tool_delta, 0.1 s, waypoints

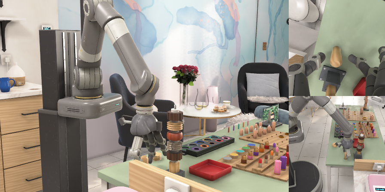R 0 434 1154, 0 100 0, 48 0 88, 61, tips 0 -43 176, 30 110 168, 0 41 178, -30 112 167. Base. Camera 501, 0 17 99, 100 0 0

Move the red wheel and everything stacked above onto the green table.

R500500500500500499509t500495500i500508494m500505500r500510492 B500500500
